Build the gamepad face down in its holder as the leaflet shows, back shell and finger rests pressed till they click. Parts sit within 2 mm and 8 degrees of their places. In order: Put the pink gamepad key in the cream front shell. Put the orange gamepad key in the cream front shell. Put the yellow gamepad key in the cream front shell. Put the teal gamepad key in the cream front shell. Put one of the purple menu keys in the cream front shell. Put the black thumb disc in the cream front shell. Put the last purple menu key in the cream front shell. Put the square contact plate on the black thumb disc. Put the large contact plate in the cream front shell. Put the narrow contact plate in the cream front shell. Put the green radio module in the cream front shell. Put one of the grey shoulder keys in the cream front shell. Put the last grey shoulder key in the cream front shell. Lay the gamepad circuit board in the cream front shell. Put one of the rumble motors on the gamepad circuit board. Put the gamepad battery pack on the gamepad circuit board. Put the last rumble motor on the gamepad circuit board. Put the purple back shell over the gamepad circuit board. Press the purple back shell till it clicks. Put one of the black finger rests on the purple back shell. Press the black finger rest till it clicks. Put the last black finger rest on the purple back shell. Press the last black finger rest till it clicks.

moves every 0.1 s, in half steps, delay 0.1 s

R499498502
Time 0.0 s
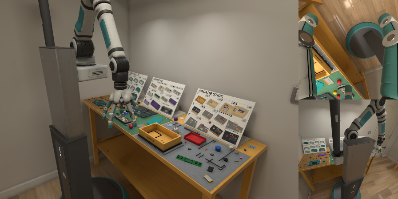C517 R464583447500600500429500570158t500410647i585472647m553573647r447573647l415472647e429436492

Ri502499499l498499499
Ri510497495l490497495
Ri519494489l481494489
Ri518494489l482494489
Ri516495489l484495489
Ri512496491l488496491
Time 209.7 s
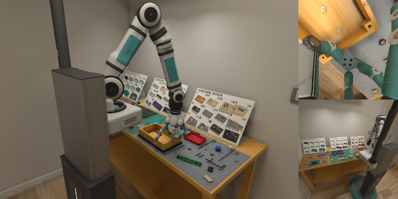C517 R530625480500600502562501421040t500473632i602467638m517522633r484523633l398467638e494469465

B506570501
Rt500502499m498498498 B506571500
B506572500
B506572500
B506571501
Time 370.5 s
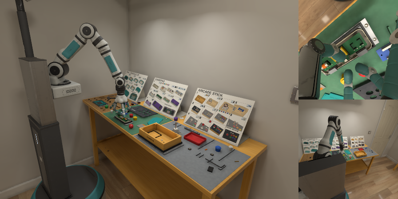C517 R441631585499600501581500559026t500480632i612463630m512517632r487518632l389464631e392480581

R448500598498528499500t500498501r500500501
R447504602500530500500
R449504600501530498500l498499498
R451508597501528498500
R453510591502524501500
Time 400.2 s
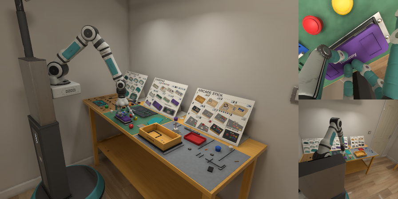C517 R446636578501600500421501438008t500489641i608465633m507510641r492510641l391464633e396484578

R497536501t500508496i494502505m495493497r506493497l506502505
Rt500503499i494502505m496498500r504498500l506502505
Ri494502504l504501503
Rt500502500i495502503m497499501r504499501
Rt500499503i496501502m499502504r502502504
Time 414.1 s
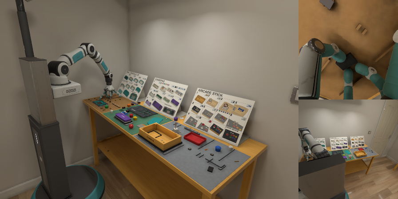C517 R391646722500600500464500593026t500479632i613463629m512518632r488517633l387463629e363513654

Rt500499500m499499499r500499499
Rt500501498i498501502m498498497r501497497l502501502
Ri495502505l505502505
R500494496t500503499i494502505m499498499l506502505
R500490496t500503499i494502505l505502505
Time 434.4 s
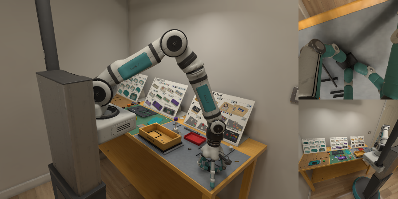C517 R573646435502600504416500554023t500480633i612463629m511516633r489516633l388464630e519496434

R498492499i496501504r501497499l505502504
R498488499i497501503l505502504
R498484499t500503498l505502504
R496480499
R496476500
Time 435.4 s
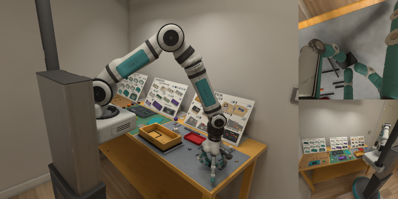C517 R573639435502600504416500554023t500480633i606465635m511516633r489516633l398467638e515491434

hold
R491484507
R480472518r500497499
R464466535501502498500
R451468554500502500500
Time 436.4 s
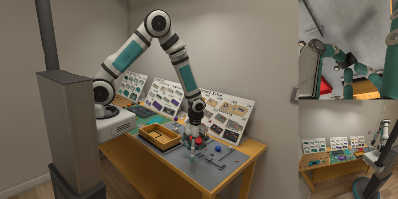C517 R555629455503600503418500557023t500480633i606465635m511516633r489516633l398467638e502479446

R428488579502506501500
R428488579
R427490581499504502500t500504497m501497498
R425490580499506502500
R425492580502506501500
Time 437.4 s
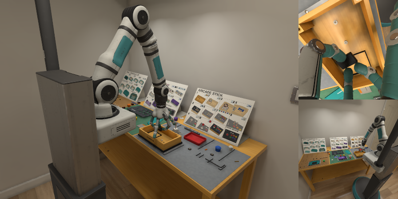C517 R513624502502600502424500565023t500480633i606465635m511516633r489516633l398467638e480471469

R428496579502506501500
R428496579499506502500
R430498580499506502500
R429498582501506503500
R428498579501506503500
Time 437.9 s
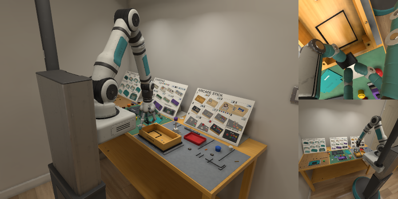C517 R493624525502600501428501570023t500480633i606465635m511516633r489516633l398467638e470472480

R428500579501506503500
R430500580502506501500
R430500580502506501500
R428502579501506503500
R428502579501506503500
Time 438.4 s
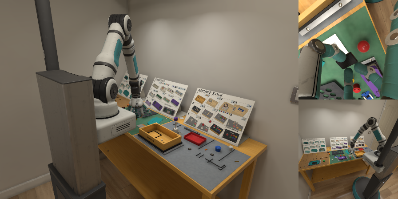C517 R473624547501600501432500574023t500480633i606465635m511516633r489516633l398467638e460476491

R430504580499504502500
R430504580500504500500
R428506579502504501500
R429506577502504501500
R431508576501504503500
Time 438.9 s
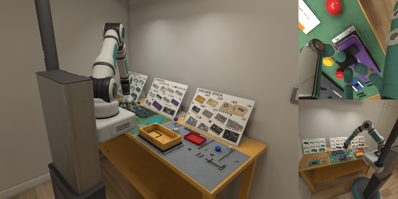C517 R456626568501600500436501577023t500480633i606465635m511516633r489516633l398467638e450485502

R435512571501504503500m501498500
R443516561
R455518549
R467518534502502501500
R483522517
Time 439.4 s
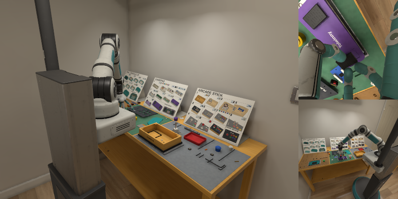C517 R438631588500600500438500578023t500480633i606465635m512516634r489516633l398467638e442498512

R494522504
R501514498
R501502498
hold
hold
Rm499497498
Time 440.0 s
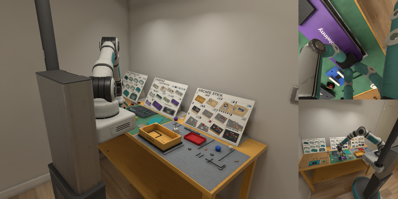C517 R437635589500600500438500579023t500480633i606465635m512516634r489516633l398467638e441502514

hold
R501498496
hold
R501496496
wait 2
R500502496501498498500
R500506496
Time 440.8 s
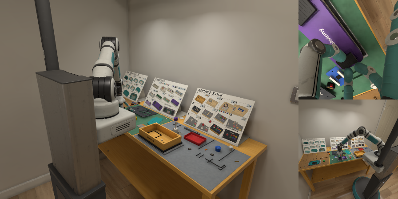C517 R437635589500600500438500579023t500480633i606465635m512516633r489516633l398467638e441502514

R501506496
R501502498503500499500
hold
hold
hold
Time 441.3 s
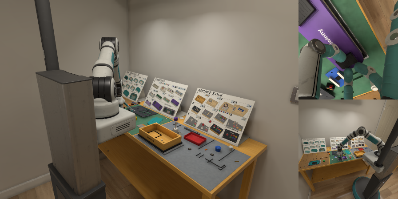C517 R437636589501600501438500578023t500480633i606465635m512516633r489516633l398467638e440502514

Rt500502499i501500500m500499499r500499499
R501498496t500500501m500499500r500499500
Rt500499500m500501500r500501500
Ri500500501m501501500r499501500
Rt500498500
Rt500497500i502499498m502503500r498503500l496499497
Rt500498500i504499497m501502500l493498495
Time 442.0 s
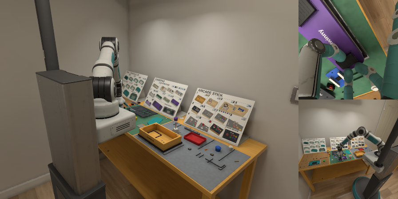C517 R437636589501600501438500578025t500479633i607465635m512517633r488517633l398467638e440502514

Ri504499496m501501499r499501499l492497493
R499496497i507498494l493498494
R499492497i506498494l496498496
R501488498i506498494
R501482498l498499499
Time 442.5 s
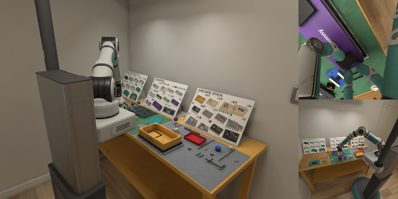C517 R437636589501600501438500578029t500477633i609465632m513518632r487518632l389464631e440502514

R501478498
R499474497
R500478496
Ri504499496l499500499
R501496498
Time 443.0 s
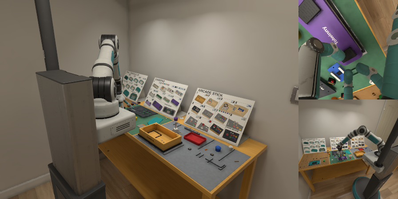C517 R437631589501600501438500578029t500477633i609465633m513518632r487518632l389464631e440499512

hold
hold
R501502498497492501500t500504499m498498500r502497500
R503506499497484501500t500508499m496495500r504495500
R503510497499482502500t500510499m494492500r506492500
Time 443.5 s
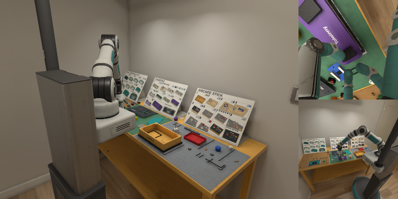C517 R437631589501600501436500577028t500478633i609465633m513518632r487518632l389464631e441499513

R501510496499482502500t500503500m498498500r501498500
R501510496500482500500t500506496i502499498m496495496r504494496l500500499
R501508498500482500500t500501501i504498496m499499500r501499500l498499498
R499508497t500504501m498497501r502497501
R499508497m498498502r502498502
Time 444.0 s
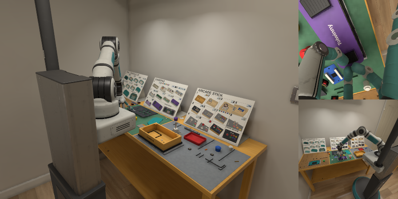C517 R438634589500600500424500565010t500488630i609465633m508511631r492510631l391464632e441502514

R499508497t500504497i502499498m498497497r502497497l499500498
R500510496t500513489i499500501m493490490r508490490l502501502
R501510496t500502499i502500498m499498499r502498499l499500499
R501510496t500504498i500501500m495495497r505496497l500500499
R501512496t500500501i493502506m497499500r503499500l506502505
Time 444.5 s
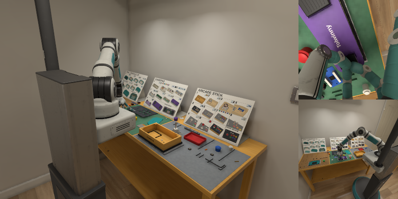C517 R437637589500600500423500564000t500494628i610464632m507506629r494505629l390464632e441503515

R501518496t500499501i492502507m497500501r502501501l509503507
R502522494t500501499m496498499r503499499
R502526494t500502500i496501503l503501502
R502530494t500504499i497501502m495497499r504498499
R502534494t500506497m494496497r506497497
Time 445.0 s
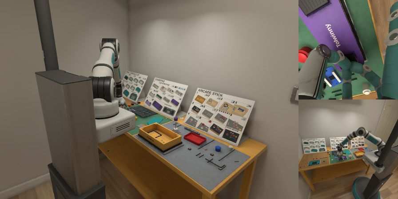C517 R437637589500600500423500564000t500493628i602467639m507505628r494504628l402468642e441504516

Rt500507497m493495497r506496497l497499498
R505532493498498499500i498501501
Rt500508496i497501502m493495496r507495496l497499498
R505532493498500499500
Rt500507496i497501502
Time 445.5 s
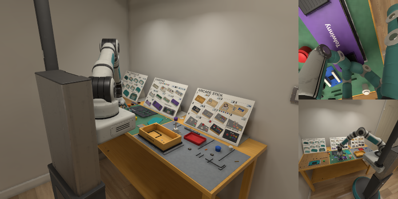C517 R437638589500600501422499563000t500494627i598468641m507505628r494504628l402468641e441505516

Ri498501501
R502522494t500505498i502500499m495497498r505497498l497499498
R501510496t500498502i509497494m499502502r501503502l496499497
R501498498t500491504i510497493m502507504r497508504l490497492
R501484498t500490505i513495489m503509505r496509505
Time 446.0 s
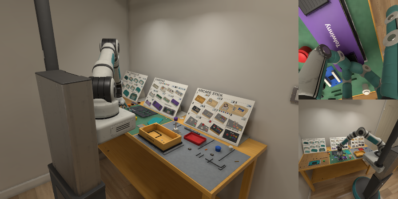C517 R437638589500600501423500563000t500494627i597469642m507505628r494504628l400468640e441504515

R500468496t500491504r496510504l492497493
R500454494t500497502i509497492m501503502r499504502l494498495
R501442492t500496501m502503501r498503501
R502434490t500494500m504505500r497504500
R501430481t500491500m506508500r495507500l496499496
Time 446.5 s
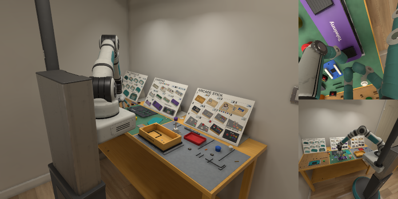C517 R437629589500600500423500563017t500483632i610464632m509513633r490514633l392465634e441498512

R500426472t500489500i503499497m507509500r493509500l496499496
R501428464t500489501m507510501r493510501
R502436458t500489505m507510505r493510505l498499498
R501450460t500490508m507510509r493510509
R501464466t500491511m507509512r495507510
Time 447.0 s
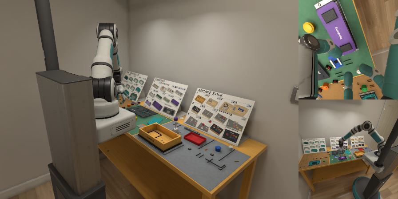C517 R437610582500600500423500563047t500468634i612464630m518525634r482525634l391465633e441484501

R501478477t500491509m507509509r493509509l496499496
Rt500490505m507509505r493509505
Rt500489502m507509502r492510503
Rt500489500m507510500r493510501
Rt500487500m507510500r493510500
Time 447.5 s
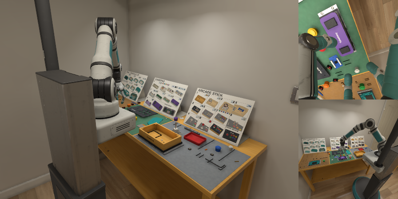C517 R438605577500600500423500563081t500452646i612464630m529540646r471539646l391465633e442479496

Rt500487500m507510500r493510500
Rt500487500m507510500r493510500
Rt500488500m507509500r493510500
Rt500488500m507509500r493510500
Rt500489500m507509500r493509500
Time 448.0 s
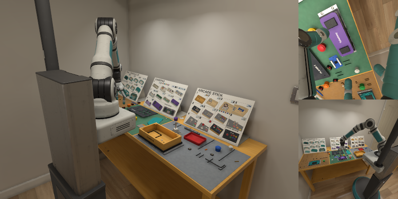C517 R438605577500600500423500563118t500433646i612464630m539554647r461554647l391465633e442479496

Rt500489500m507510500r493509500
Rt500489500m507510500r493509500
Rt500491501m507510500r493509500
Rt500492500m505507500r495507500
Rt500495500
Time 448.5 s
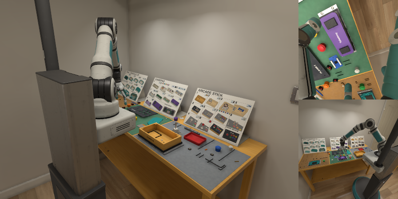C517 R438605577500600500423500563154t500415647i612464630m551569647r450569647l391465633e442479496

hold
hold
hold
hold
hold
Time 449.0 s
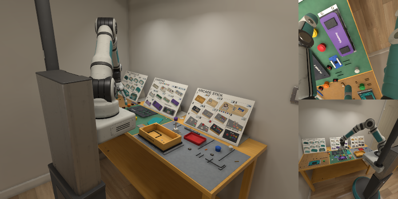C517 R438605577500600500423500563158t500410647i612464630m553573647r447573647l391465633e442479496

hold
hold
hold
hold
hold
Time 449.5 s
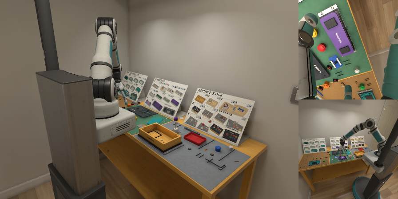C517 R438605577500600500423500563158t500410647i612464630m553573647r447573647l391465633e442479496

done
